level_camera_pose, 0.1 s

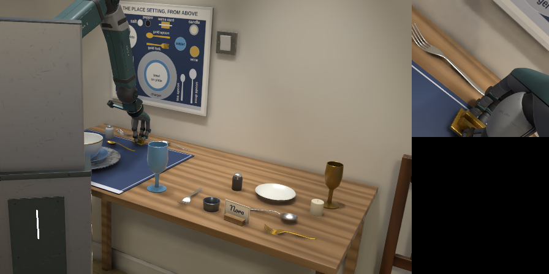R -236 549 1729, -6 100 3, 51 0 86, 15, tips 15 29 125, 21 58 126, 5 58 125. Base. Camera 583, 2 29 96, 100 -6 0
R441637682494600503551500586015t500500500i500500500m500500500 B500500500

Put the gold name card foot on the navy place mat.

R441639682494600503551500586000t501508498i500494498m500496498
